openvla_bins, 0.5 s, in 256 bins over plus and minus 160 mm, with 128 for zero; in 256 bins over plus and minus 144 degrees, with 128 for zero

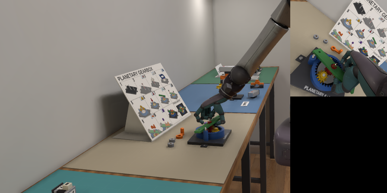R 259 116 1456, 2 99 17, -91 -6 42, 30, tips 16 16 107, 16 78 108, 6 44 75, -10 40 65, -21 39 60. Camera 467, -8 -98 -20

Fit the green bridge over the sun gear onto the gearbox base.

131 125 128 128 128 128 140 128 116 142 127 140 142 128 128 128 128 128 128 128 128 128
